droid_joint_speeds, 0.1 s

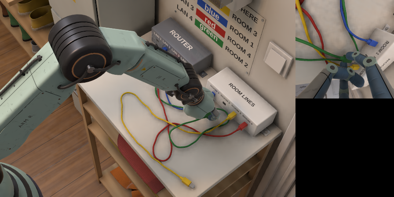R joints -1 38 96 8 16 -12, 616 19 52, 39 5 -92, 91 10 40, 21, tips 0 28 103, 13 4 147, -14 4 147. Torso joints 291. Base. Camera 156 -559 1149, 24 53 -82, 91 -42 0

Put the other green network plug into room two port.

[-0.06, 0.14, -0.16, 0.39, 0.03, -0.55, 0.95, 0.000, 0.000, 0.000, 0.000, 0.000, 0.000, 0.000, 0.000, 0.000, 0.000, 0.000, 0.000, 0.00]
